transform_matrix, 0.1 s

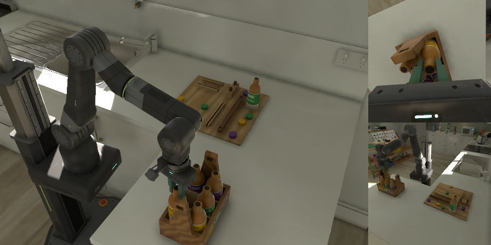R 562 -149 1101, 0 0 -100, -94 33 0, 25. Camera 827 -724 1924, -29 70 -65, 92 39 0
matrix: -0.333 -0.943 0.002 0.562 -0.943 0.333 -0.004 -0.149 0.003 -0.003 -1.000 1.101; gripper: 0.025

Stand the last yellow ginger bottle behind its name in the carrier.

matrix: -0.333 -0.943 0.000 0.562 -0.943 0.333 -0.004 -0.149 0.003 -0.002 -1.000 1.075; gripper: 0.000
